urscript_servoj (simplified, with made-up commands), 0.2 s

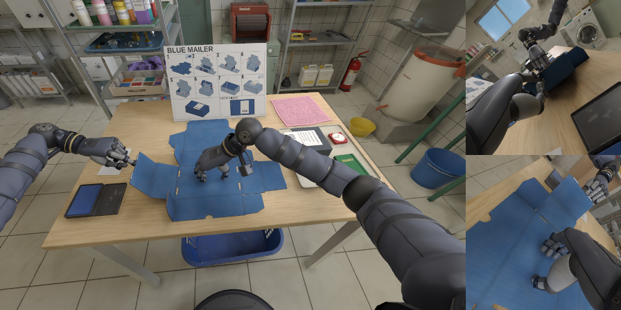R joints 54 22 -60 94 72 -70 -34, 498 28 17, 9 1 -100, -1 100 1, 46, tips 14 17 124, 20 78 125, 4 77 125, -12 78 122, -28 80 110. L joints 51 46 -41 54 124 -98 -95, 538 307 50, -5 -47 -88, 9 88 -48, 0, tips 33 -78 94, 29 -108 122, 6 -40 64, -10 -38 59, -22 -37 54. Torso joints 674. Base. Camera 126 -6 534, 67 -5 -74, -8 -100 0
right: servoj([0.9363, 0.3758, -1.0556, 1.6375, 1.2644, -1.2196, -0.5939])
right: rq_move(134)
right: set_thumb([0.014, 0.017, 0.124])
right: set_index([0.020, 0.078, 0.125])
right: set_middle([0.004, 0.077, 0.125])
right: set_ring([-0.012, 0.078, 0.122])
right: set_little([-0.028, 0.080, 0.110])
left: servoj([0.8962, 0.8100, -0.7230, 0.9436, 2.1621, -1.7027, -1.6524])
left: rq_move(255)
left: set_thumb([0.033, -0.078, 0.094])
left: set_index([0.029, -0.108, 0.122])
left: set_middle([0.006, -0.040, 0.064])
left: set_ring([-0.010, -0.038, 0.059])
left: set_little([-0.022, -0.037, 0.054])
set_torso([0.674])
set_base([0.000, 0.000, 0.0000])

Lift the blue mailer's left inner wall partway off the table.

right: servoj([0.9239, 0.3751, -1.0632, 1.6196, 1.2612, -1.2106, -0.6116])
right: rq_move(174)
right: set_thumb([0.015, 0.020, 0.124])
right: set_index([0.020, 0.076, 0.125])
right: set_middle([0.004, 0.076, 0.125])
left: servoj([0.9060, 0.8192, -0.7476, 1.0561, 2.2101, -1.6288, -1.5594])
left: set_index([0.028, -0.111, 0.121])
left: set_little([-0.022, -0.037, 0.055])
